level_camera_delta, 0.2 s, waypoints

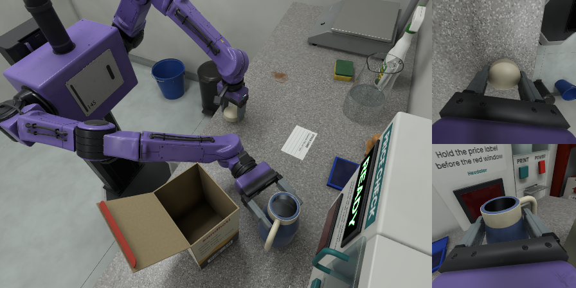R 118 588 234, 57 8 -82, -82 0 -57, 82. L 18 681 645, -1 100 0, -75 0 66, 62. Camera 718, -5 80 60, 100 6 0

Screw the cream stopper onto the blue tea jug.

R464493567499493500490 L497434495500495499490
